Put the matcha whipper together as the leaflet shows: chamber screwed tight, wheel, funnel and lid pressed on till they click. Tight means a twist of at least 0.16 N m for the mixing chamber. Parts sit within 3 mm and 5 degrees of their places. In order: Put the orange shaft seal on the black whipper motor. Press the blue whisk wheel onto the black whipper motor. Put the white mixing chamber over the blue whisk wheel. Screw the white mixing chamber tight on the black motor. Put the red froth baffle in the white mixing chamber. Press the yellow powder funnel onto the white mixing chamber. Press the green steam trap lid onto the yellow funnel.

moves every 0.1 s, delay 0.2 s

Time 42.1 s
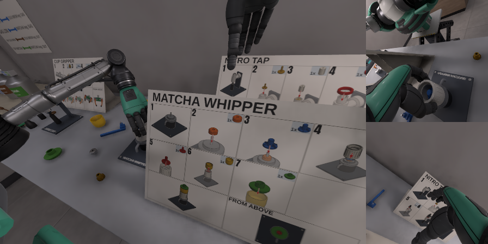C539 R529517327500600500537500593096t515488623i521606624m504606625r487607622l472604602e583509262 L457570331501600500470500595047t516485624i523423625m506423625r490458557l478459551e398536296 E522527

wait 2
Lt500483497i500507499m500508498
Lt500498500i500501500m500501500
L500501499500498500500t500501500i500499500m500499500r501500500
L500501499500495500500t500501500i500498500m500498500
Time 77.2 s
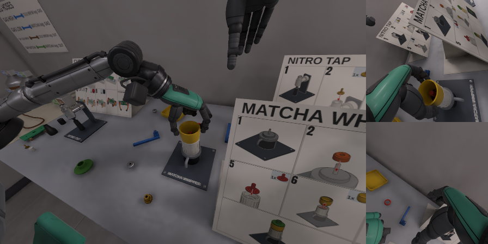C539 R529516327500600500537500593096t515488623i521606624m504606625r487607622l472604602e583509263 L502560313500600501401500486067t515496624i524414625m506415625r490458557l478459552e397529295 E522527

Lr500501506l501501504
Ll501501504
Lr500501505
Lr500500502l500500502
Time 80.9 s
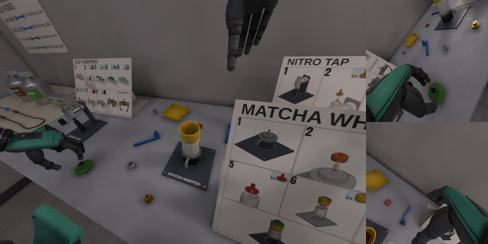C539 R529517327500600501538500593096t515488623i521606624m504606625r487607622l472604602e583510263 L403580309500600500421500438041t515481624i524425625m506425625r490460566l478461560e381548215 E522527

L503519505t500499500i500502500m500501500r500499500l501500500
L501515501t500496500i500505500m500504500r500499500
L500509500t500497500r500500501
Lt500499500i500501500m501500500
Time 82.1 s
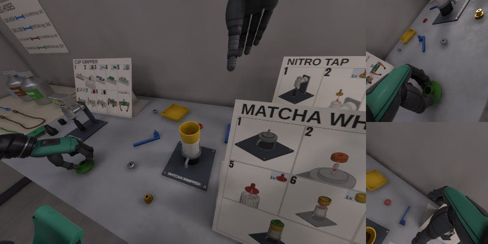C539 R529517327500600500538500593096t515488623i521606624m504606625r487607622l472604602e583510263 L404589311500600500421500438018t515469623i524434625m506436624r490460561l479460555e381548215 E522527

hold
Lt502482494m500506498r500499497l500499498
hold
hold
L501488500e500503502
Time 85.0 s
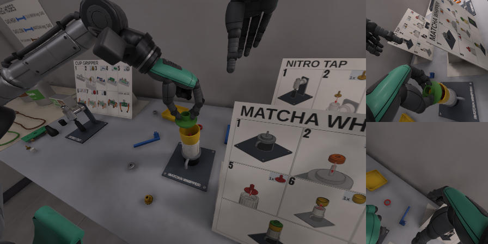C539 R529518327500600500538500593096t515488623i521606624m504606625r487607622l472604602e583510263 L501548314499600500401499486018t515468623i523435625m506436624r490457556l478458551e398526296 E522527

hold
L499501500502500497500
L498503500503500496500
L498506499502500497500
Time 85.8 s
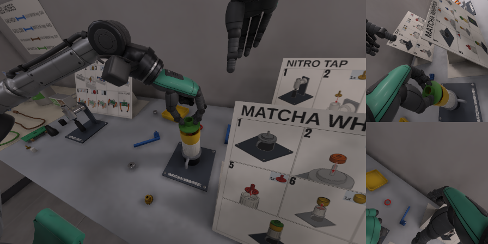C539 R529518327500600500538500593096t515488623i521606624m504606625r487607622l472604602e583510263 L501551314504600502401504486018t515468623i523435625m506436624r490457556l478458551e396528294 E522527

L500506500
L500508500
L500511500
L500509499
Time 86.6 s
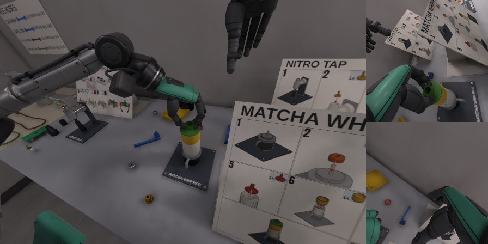C539 R530518327500600501538499593096t515488623i521606624m504606625r487607622l472604602e583510263 L501554314504600503401504486018t515467623i524434625m506435624r490457556l478458551e395529294 E522527

L500505500t500496499i499503499m500502499
L500501500t500501500i500499500m500499500
Lt500502500i500499500m500499500
Lt500502500i500498500m500498500
L500500499t500503500i500498500m500498500
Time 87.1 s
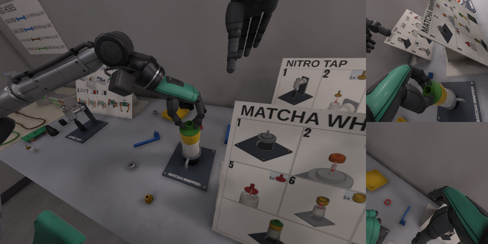C539 R529518327500600500538500593096t515488623i521606624m504606625r487607622l472604602e583510263 L501554314503600502401504486020t515468623i524433625m506434625r490457556l478458551e395528293 E522527

Lt500508501i500495500m500494500r500501501l500501501
Lt500514501i500492500m500491500r500501502
Lt500516501i500494500r500502506l501502505
Lt500515501m501496501r500501504l501501504
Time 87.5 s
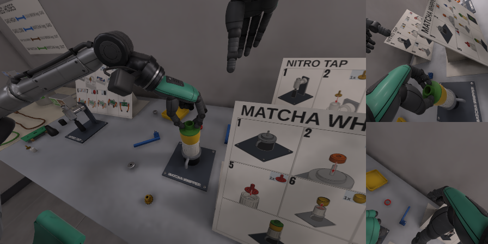C539 R529518327500600500538500593096t515488623i521606624m504606625r487607622l472604602e583510263 L501554314504600502401504486028t515472623i524429625m506430625r490457556l478459551e395529293 E522527

Lt500505501r500502507
L500500500t500498500r500501505l501501503
hold
Lr500500502l500501503
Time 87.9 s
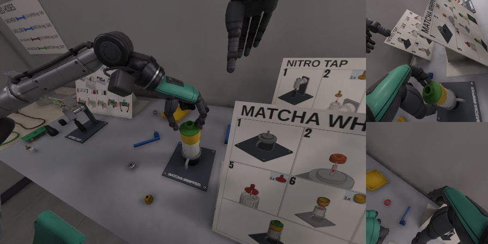C539 R529518327500600500538500593096t515488623i521606624m504606625r487607622l472604602e583510263 L501554314504600502401504486048t515487624i524424625m507424625r490460563l479460556e395529293 E522527

Lt500498500
hold
hold
L500489499
L499477498
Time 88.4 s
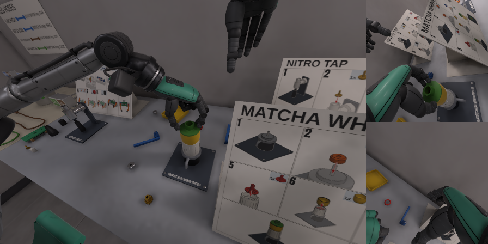C539 R529518327500600500538500593096t515488623i521606624m504606625r487607622l472604602e583510263 L501554314504600502401504486044t515483624i524424625m507424626r490460566l479461559e395529293 E522527

L495465494
L489462487
L479468476
L472478468
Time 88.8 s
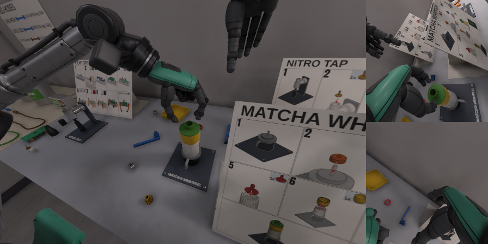C539 R529518327500600500538500593096t515488623i521606624m504606625r487607622l472604602e583510263 L499542311504600502401504486044t515482624i524424625m507424626r490460566l479461559e395526293 E522527

L471485467
L476488472499500500500
L486493483
L495498494
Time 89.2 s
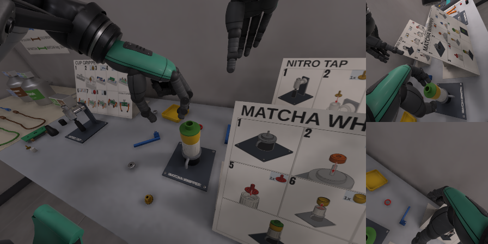C539 R529518327500600500537500593096t515488623i521606624m504606625r487607622l472604602e583510263 L488535299504600503401505486044t515482624i524424625m507424626r490460566l479461559e388526284 E522527

hold
hold
hold
hold
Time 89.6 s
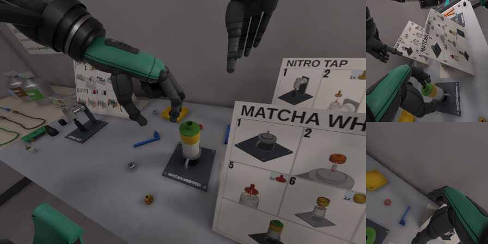C539 R529518327500600500538500593096t515488623i521606624m504606625r487607622l472604602e583510263 L487534298504600502401504486044t515482624i524424625m507424626r490460566l479461559e387527283 E522527

hold
hold
hold
hold
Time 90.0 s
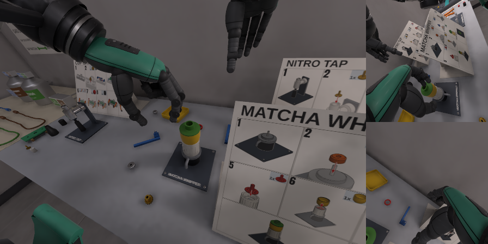C539 R529518327500600500538500593096t515488623i521606624m504606625r487607622l472604602e583510263 L487534298504600502401504486044t515482624i524424625m507424626r490460566l479461559e387527283 E522527

hold
hold
hold
hold
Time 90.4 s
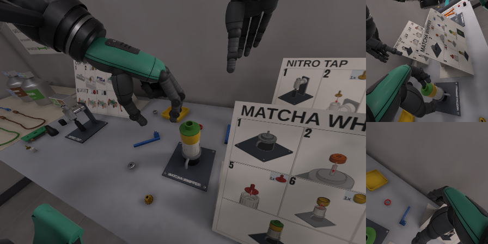C539 R529518327500600500538500593096t515488623i521606624m504606625r487607622l472604602e583510263 L487534298504600502401504486044t515482624i524424625m507424626r490460566l479461559e387527283 E522527

done
